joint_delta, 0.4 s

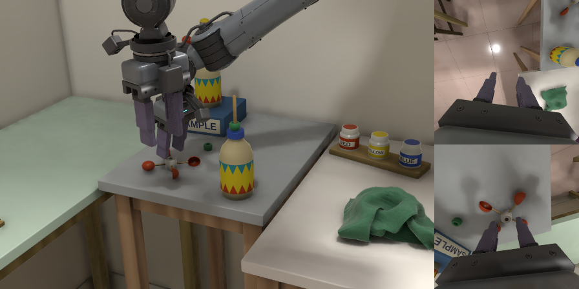R joints 15 -2 -25 49 6 -52 32, 494 -124 51, 24 -5 -97, 20 98 0, 40. L joints 64 35 -107 107 -64 -30 -42, 328 154 223, 0 0 -100, -34 -94 0, 44. Torso joints 756. Base. Camera -145 859 571, 43 -81 -40, -89 -45 -4

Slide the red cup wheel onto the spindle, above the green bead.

R529485502419497549505476
